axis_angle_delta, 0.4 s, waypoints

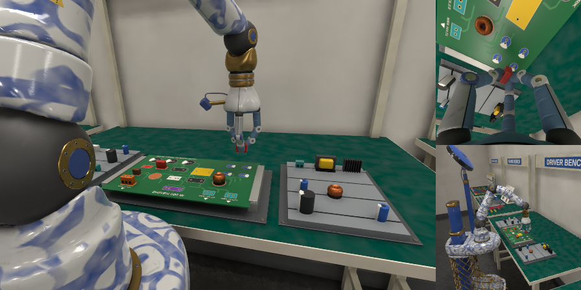R 488 19 104, 2 -1 -100, 93 36 2, 5, tips 0 -17 145, 5 5 143, -5 5 144. Base. Camera 10 -267 299, 75 58 -33, 60 -80 -4

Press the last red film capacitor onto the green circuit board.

position: -5.3 11.1 0.0; rotation: 0.47 0.88 0.10 0.5; gripper: 3.5; thumb: 0.0 3.3 -2.2; index: -3.1 -2.0 -3.2; middle: 3.2 -2.1 -3.6
base: 0.0 0.0 0.0
